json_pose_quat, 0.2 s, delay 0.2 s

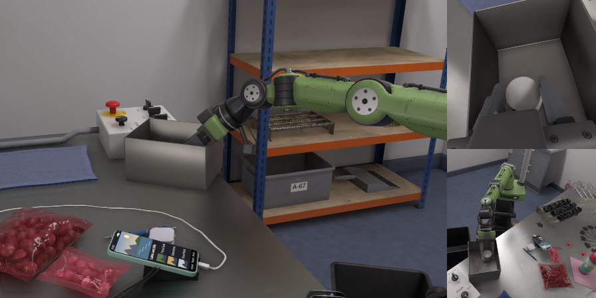R 750 -108 827, 74 13 -67, 17 -99 0, 50. Camera 208 928 1271, 37 -86 -35, -91 -41 3
{"arm": {"position": [0.750, -0.108, 0.827], "rotation": [0.035, -0.909, -0.078, -0.407], "gripper": 0.050}}

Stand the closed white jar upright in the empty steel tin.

{"arm": {"position": [0.750, -0.108, 0.825], "rotation": [0.034, -0.911, -0.078, -0.405], "gripper": 0.061}}
